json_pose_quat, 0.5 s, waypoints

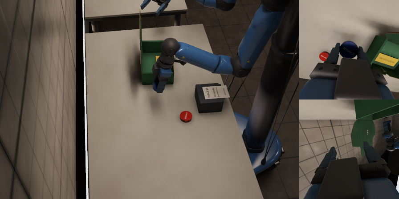R 531 -286 1078, 60 76 -26, -79 62 0, 88. L 498 207 1021, 21 5 -98, 18 -98 -2, 56. Base. Camera 544 1410 2299, 0 -66 -75, -100 1 0
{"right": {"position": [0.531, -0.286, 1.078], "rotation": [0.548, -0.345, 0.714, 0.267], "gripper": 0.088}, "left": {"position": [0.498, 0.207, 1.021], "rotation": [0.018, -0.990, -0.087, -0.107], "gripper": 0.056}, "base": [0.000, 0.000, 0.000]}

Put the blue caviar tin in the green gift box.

{"left": {"position": [0.518, 0.015, 1.018], "rotation": [0.002, -0.990, -0.006, -0.139], "gripper": 0.050}}
